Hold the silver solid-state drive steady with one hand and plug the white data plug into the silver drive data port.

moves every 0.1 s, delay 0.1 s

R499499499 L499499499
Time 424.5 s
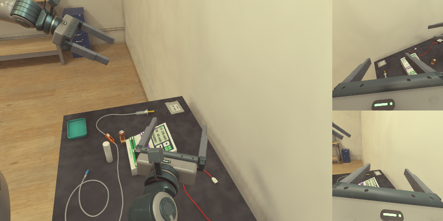C539 R508606365522507597598501478128e509638225 L450584437586550510505512401128e309549449

B502505499
B505516496
B510531493
B515543490
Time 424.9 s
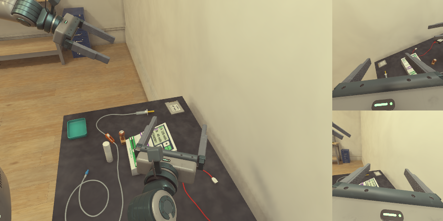C539 R508606367523507597597501477128e508638227 L450583439586550510504512401128e309549452

B518550489
B518551489
B516546490
B512534492
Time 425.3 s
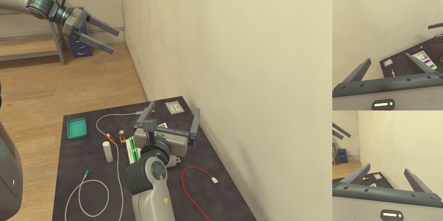C539 R505606387526507596597501474128e502638244 L450585461586550506501511401128e309549475

B506519495
hold
hold
hold
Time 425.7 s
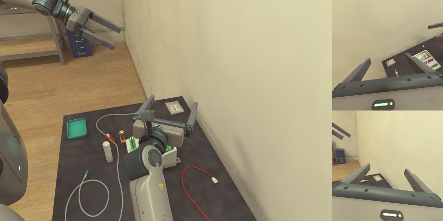C539 R505606392527507596596501473128e498637251 L450584467586550505499512401128e310549486

hold
hold
hold
hold
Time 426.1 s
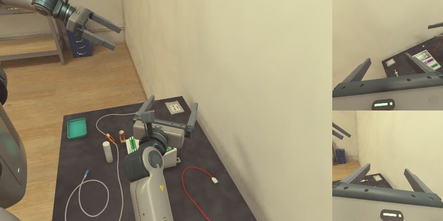C539 R505606392527507596596501473128e499638251 L450584467586550505499512401128e310549486

hold
hold
hold
hold
hold
